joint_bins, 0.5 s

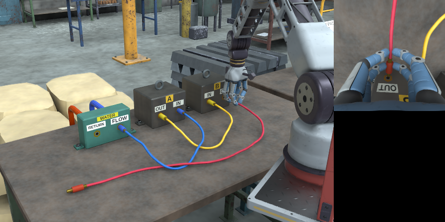R joints 45 48 92 -1 41 -119, 685 -436 897, -1 0 -100, 26 97 0, 4, tips 18 -7 148, 18 14 148, -18 13 146, -18 -13 145. Torso joints 472. Camera 86 911 1490, 52 -75 -40, -82 -57 -1

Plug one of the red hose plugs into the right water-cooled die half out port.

125 135 112 128 137 131 0 128 128 128 128 128 128 128 128 128 128 128 128 128
